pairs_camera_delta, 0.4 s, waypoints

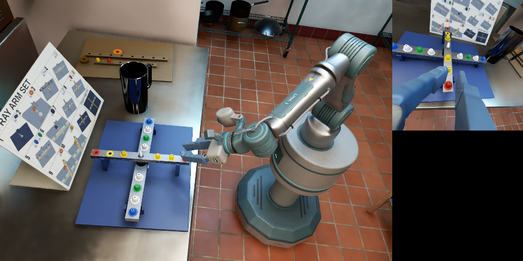R -29 56 927, -81 13 57, 30 -75 59, 22. Base. Camera 1777, 10 -64 -76

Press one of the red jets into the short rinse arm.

position x=-2 y=-3 z=-7 rotation rx=-4.4 ry=+22.7 rz=-22.2 | base forward=+0 left=+0 turn_left=+0.0
